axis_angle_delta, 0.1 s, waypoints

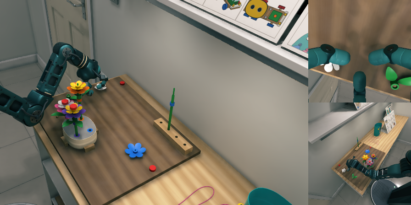R 553 143 878, 19 6 -98, -94 28 -16, 29, tips 0 -23 137, 19 11 137, -19 11 137. Base. Camera 119 -850 1634, 49 62 -61, 82 -58 7

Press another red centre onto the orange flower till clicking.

position: 0.0 0.0 -0.1; gripper: 2.9; index: 0.0 0.0 0.0; middle: 0.0 0.0 0.0
base: 0.0 0.0 0.0
